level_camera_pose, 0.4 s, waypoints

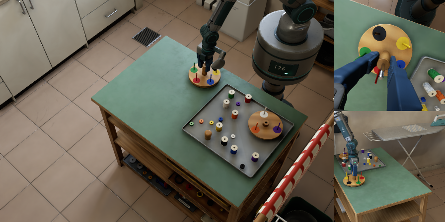R 158 1436 1293, 1 100 0, 75 0 -66, 26. Base. Camera 2331, -3 81 58, 100 4 0
R540859573501600500575500434026 B500500500

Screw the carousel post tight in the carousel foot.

R537859573500600500491500400016
